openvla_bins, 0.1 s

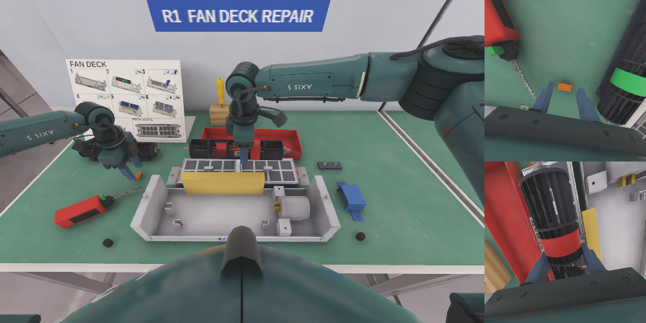R 6 -31 528, 1 61 80, -3 80 -61, 57. L -355 30 597, 2 67 74, -1 -74 67, 44. Base. Head 0 47. Camera 495, 0 -68 -73

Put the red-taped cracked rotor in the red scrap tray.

133 117 142 132 128 128 110 128 128 128 128 128 128 102 128 128 128 128 128
